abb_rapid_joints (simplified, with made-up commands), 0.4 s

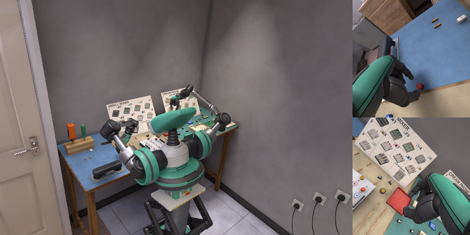R joints 153 79 -104 108 98 -86 21, 470 -334 292, 3 1 -100, 98 17 3, 13, tips 15 28 124, 15 67 126, 6 44 74, -10 41 66, -21 39 59. L joints 127 12 -123 85 110 -104 165, 503 108 47, 0 0 -100, 25 -97 0, 15, tips 15 -26 124, 15 -68 126, 6 -43 74, -10 -40 66, -21 -39 60. Torso joints 189. Base. Camera -785 764 1065, 66 -60 -45, -63 -77 8
T_ROB_R: MoveAbsJ [152.9,78.6,-103.8,108.1,97.9,-85.7,21.1], v10, fine, tool0;
T_ROB_R: g_MoveTo 12.5;
T_ROB_R: Set_thumb [14.8,27.8,124.2];
T_ROB_R: Set_index [15.4,67.1,125.9];
T_ROB_R: Set_middle [6.2,43.6,74.4];
T_ROB_R: Set_ring [-9.6,40.6,65.6];
T_ROB_R: Set_little [-21.2,39.4,59.5];
T_ROB_L: MoveAbsJ [126.5,12.1,-122.5,84.7,109.6,-103.9,164.7], v10, fine, tool0;
T_ROB_L: g_MoveTo 14.6;
T_ROB_L: Set_thumb [14.9,-26.0,124.3];
T_ROB_L: Set_index [15.0,-68.0,125.7];
T_ROB_L: Set_middle [6.3,-43.2,74.3];
T_ROB_L: Set_ring [-9.8,-40.1,65.9];
T_ROB_L: Set_little [-21.1,-39.1,60.0];
Set_torso [189.3];
Set_base [0.0,0.0,0.0];

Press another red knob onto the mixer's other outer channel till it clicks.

T_ROB_R: g_MoveTo 12.3;
T_ROB_R: Set_thumb [14.8,28.0,124.3];
T_ROB_R: Set_index [14.4,66.1,125.8];
T_ROB_R: Set_middle [6.2,43.1,74.1];
T_ROB_R: Set_little [-21.0,39.4,59.6];
T_ROB_L: MoveAbsJ [124.1,11.9,-123.4,84.9,108.3,-102.0,166.2], v80, fine, tool0;
T_ROB_L: g_MoveTo 14.7;
T_ROB_L: Set_thumb [14.6,-25.7,124.4];
T_ROB_L: Set_index [14.9,-67.6,125.7];
T_ROB_L: Set_middle [6.6,-43.4,73.8];
T_ROB_L: Set_little [-20.9,-39.2,60.1];
